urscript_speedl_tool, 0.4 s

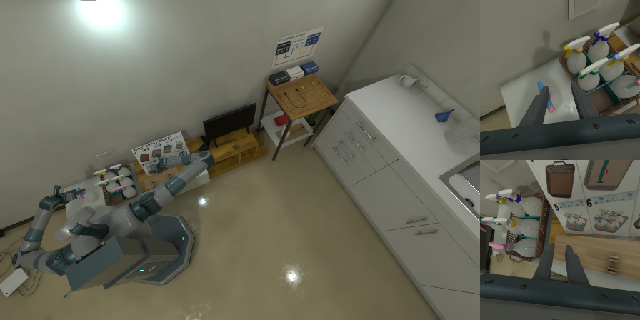R -654 1535 614, -63 78 4, 74 58 36, 24. L -1135 1464 428, -6 82 57, 100 0 9, 49. Base. Camera 1708, 4 90 43, 100 -4 0

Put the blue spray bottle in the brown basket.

speedl(in_tool([0.000, 0.000, 0.000, 0.00, 0.00, 0.00]), a=5) # right
rq_move(207) # right
speedl(in_tool([-0.018, -0.078, 0.038, 0.34, 0.02, -0.48]), a=5) # left
rq_move(157) # left
set_base([0.000, 0.000, 0.000])
